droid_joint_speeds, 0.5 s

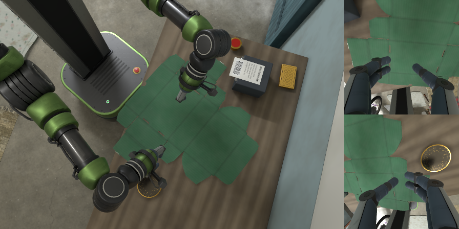R joints 9 30 65 55 -97 85, 659 -188 125, 8 25 -97, 2 -97 -24, 13, tips 0 -16 146, 12 15 146, -12 15 146. L joints -10 22 81 39 -94 106, 594 60 122, 0 0 -100, 0 -100 0, 46, tips 0 32 145, 12 -31 147, -12 -31 147. Torso joints 697. Base. Camera 717 -168 929, -14 15 -98, 76 65 -1

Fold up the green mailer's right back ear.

[0.00, 0.00, 0.06, 0.01, -0.03, 0.05, 0.89, 0.000, 0.000, 0.000, 0.000, 0.000, 0.000, 0.000, 0.000, 0.000, 0.00, 0.01, 0.05, 0.00, -0.04, 0.03, 0.63, 0.000, 0.000, 0.000, 0.000, 0.000, 0.000, 0.000, 0.000, 0.000, -0.052, 0.000, 0.000, 0.000]
